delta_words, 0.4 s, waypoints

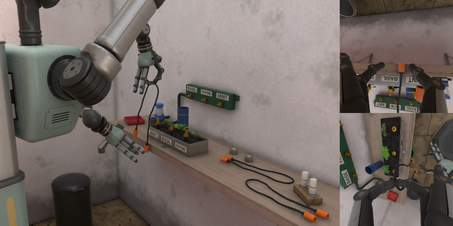R -66 240 1423, 22 96 16, -73 27 -62, 0, tips 0 -10 130, 23 87 141, 0 6 133, -23 87 141. L -158 527 1381, 67 68 30, -40 0 91, 54, tips 0 37 145, 23 -101 131, 0 -34 146, -23 -100 131. Base. Camera 1349, 0 25 97, 100 -1 0

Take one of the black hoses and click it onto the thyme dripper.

R right 11 down 1 away 9 tipaway 0t500507495i500500500m500488491r500500500 L right 31 up 38 away 1 tipaway 0 open 1t500500500i500498499m500500500r500497498 B500500500
